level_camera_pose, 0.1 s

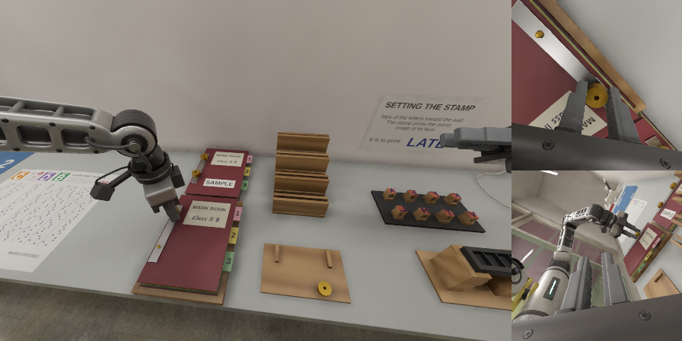R 300 156 246, -99 0 10, 7 77 64, 13. L -193 372 272, 0 100 0, -49 0 87, 22. Base. Head 4 42. Camera 429, 0 67 74, 100 0 0
R575539311401500510507577564013 L452593318500600500451500587022 B500500500 E500500

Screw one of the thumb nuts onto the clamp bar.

R575539312 L451594318501600500500500600000
